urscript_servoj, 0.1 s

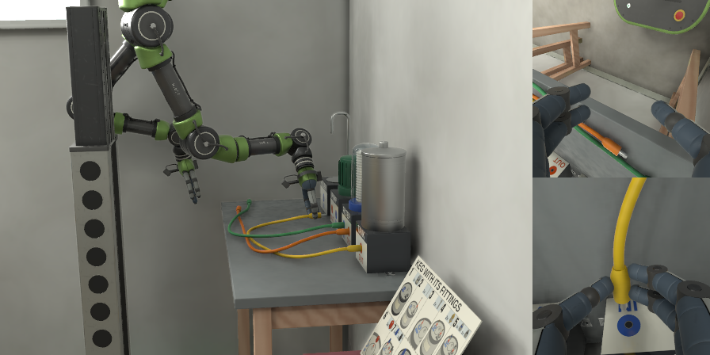R joints -22 18 73 -41 -96 -68, 579 -109 919, 18 0 -98, -1 100 0, 12, tips 0 -15 144, 12 14 146, -12 14 146. L joints 4 -51 128 -14 -68 -80, 192 190 916, 24 -44 -86, -4 88 -46, 59, tips 0 38 145, 12 -37 147, -12 -38 146. Torso joints 777. Base. Camera 250 -2349 1519, 8 98 -21, 100 -8 -2
servoj([-0.3779, 0.3068, 1.2740, -0.7113, -1.6834, -1.1784]) # right
rq_move(231) # right
set_thumb([0.000, -0.015, 0.144]) # right
set_index([0.012, 0.014, 0.146]) # right
set_middle([-0.012, 0.014, 0.146]) # right
servoj([0.0743, -0.8845, 2.2387, -0.2379, -1.1850, -1.4043]) # left
rq_move(136) # left
set_thumb([0.000, 0.038, 0.145]) # left
set_index([0.012, -0.037, 0.147]) # left
set_middle([-0.012, -0.038, 0.146]) # left
set_torso([0.777])
set_base([0.000, 0.000, 0.0000])

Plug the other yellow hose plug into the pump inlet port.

servoj([-0.3791, 0.3072, 1.2719, -0.7128, -1.6839, -1.1773]) # right
rq_move(255) # right
set_thumb([0.000, 0.002, 0.137]) # right
set_index([0.012, -0.005, 0.138]) # right
set_middle([-0.012, -0.002, 0.139]) # right
servoj([0.0744, -0.8839, 2.2386, -0.2377, -1.1861, -1.4047]) # left
rq_move(135) # left
set_index([0.012, -0.038, 0.147]) # left
set_base([0.000, 0.000, 0.0001])
